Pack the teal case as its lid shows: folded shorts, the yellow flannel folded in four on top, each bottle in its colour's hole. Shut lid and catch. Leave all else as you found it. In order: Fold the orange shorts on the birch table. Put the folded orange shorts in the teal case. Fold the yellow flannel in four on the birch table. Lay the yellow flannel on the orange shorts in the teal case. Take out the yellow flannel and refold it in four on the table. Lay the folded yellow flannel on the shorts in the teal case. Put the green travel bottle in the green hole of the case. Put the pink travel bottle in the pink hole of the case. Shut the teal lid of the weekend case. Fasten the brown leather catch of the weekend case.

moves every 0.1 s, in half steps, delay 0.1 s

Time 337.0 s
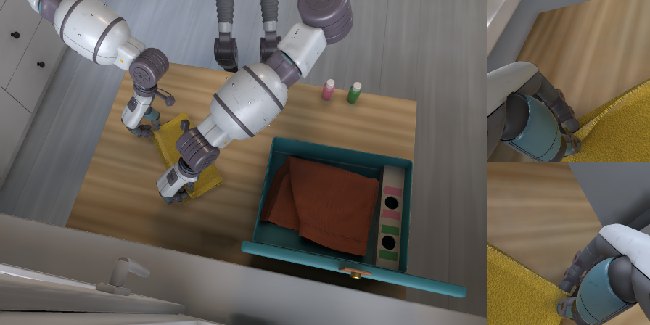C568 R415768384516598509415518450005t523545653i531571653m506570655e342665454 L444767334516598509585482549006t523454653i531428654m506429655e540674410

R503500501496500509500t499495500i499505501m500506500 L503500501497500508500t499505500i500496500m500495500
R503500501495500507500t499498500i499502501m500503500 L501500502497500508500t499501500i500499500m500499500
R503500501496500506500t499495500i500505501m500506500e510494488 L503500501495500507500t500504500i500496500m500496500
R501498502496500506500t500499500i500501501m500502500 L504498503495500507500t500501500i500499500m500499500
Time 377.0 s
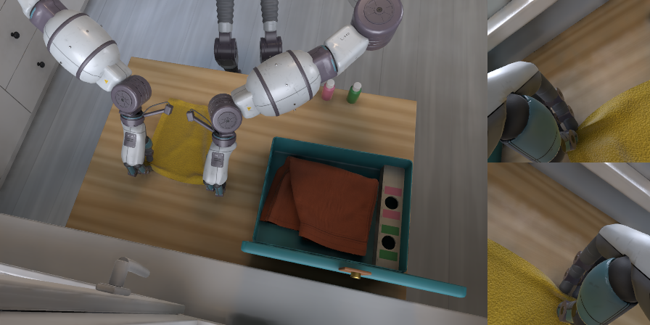C568 R413772356501600505471505404010t521543653i530573655m506572655e345663451 L469771342501600505515495599000t523446649i530428653m506431652e574690417

Ri500494500m500495500 L500506504t502478490i498521492m501507497
Rt500503501i500494500m500495500 L500506504
R501506502t500504500i500493499m500494499
R501506502t500505500i500492499m500494500 Lt503477490i500521492m500506498
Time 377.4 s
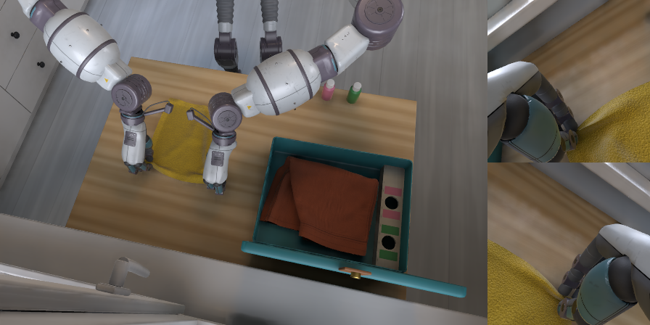C568 R413771356501600505471505404003t521545654i530568656m506567655e345663451 L469771342501600505515495599000t522447650i528429654m506433652e574690417

Rt500507500i500494499m500494500
R500504500t501511497i499490497m501497499
Rt503526491i499481493m501492496 L500506500t503475489i500522491m501507497
Rt505538483i498472487m501486492
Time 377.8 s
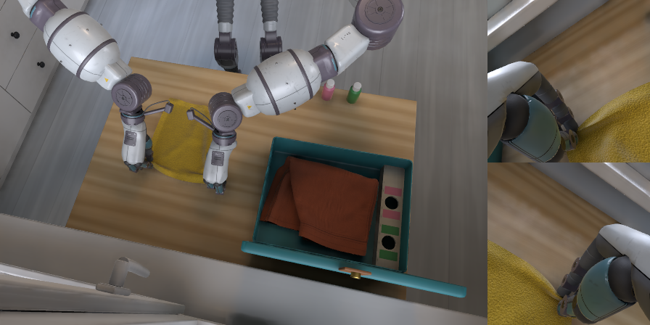C568 R413771357501600505471505404000t521546655i530567656m506564656e345663451 L469771342501600505515495599000t522447650i529429654m506433652e574690417

Rt505540482i498471487 Li500523491m501508497
hold
Li501523490
Lt504474488i501523490
Lm500508496
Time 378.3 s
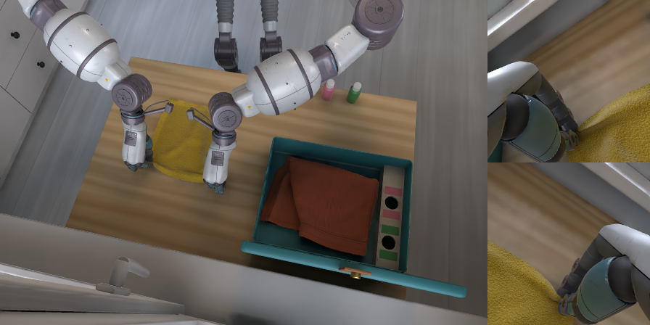C568 R413771357501600505471505404000t520548654i530566656m504560653e345663451 L469771342501600505515495599000t522447651i528430655m506434653e574690417

hold
Lt504473488
hold
R500502500 L503504501
R500496500 L503498501i503524490
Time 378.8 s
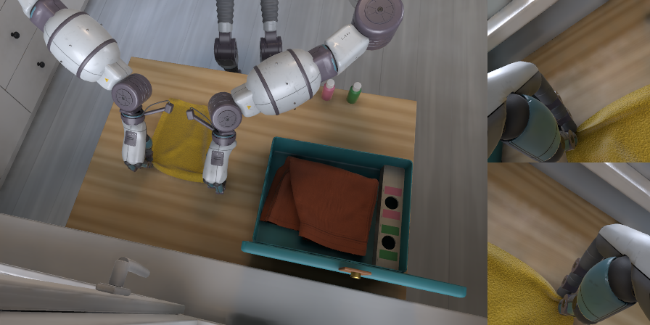C568 R413771357502600505471505404000t520548654i530566656m504560653e345663451 L469771342501600505515495599000t521447651i526429655m505434653e574690417

R501486502 L501488502
R502474504 L500476504t503473487m501509496
R503466505 L500466504t503473487i491516493m501510496
R503464505e495482507 L500464504i492510495
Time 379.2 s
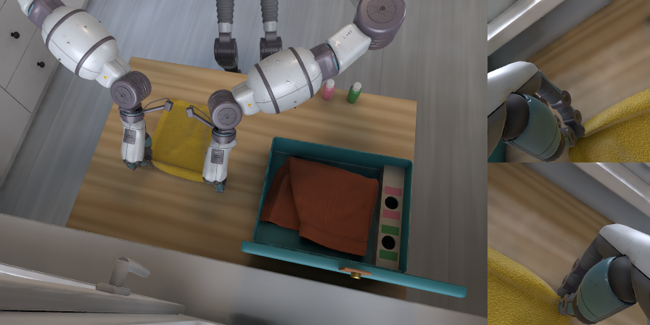C568 R414768357501600505471505404000t520548654i530566656m504560653e344662452 L469768343501600505515495599000t523443650i537441651m505433653e575689417

R503468505e495480507 L500466504
R502468504e495480507 L500468504i497517492
R502472504 L500472504i499518491
R504476503 L500476504e506482499
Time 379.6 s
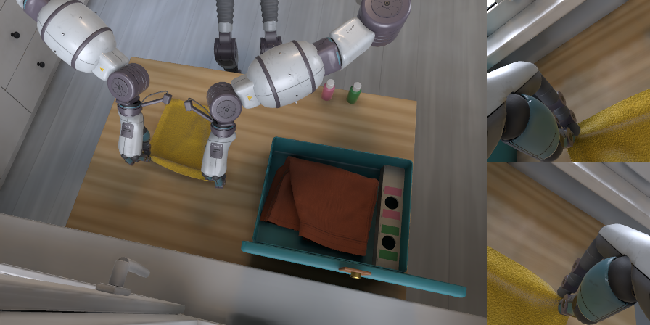C568 R414761358501600505471505404000t520548654i530566656m504560653e343659454 L469761344501600505515495599000t520442650i533437653m505432654e576686417

R503484501 L501484502i495515492
L500492500i494514493
hold
Li497516492
